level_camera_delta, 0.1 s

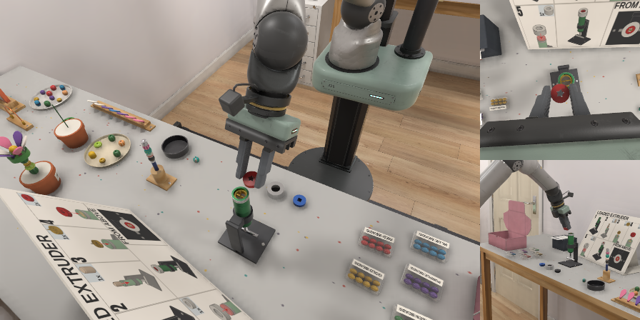R -17 403 324, -25 90 -35, -81 0 59, 30. Camera 611, -7 74 67, 100 9 0

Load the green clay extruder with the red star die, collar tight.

R491501505501503500494
